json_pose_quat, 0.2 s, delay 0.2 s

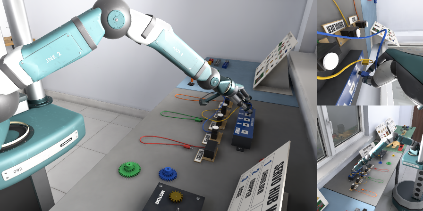R 538 627 74, 70 15 -70, -7 99 15, 2, tips 14 34 125, 16 58 126, 7 44 65. Base. Camera 636 -205 452, -46 77 -44, 86 52 1
{"arm": {"position": [0.538, 0.627, 0.074], "rotation": [0.381, -0.002, 0.921, 0.081], "gripper": 0.002, "thumb": [0.014, 0.034, 0.125], "index": [0.016, 0.058, 0.126], "middle": [0.007, 0.044, 0.065]}, "base": [0.000, 0.000, 0.000]}

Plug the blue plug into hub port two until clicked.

{"arm": {"position": [0.537, 0.627, 0.070], "rotation": [0.382, -0.001, 0.921, 0.080], "gripper": 0.000, "thumb": [0.015, 0.042, 0.123], "index": [0.017, 0.049, 0.123]}}
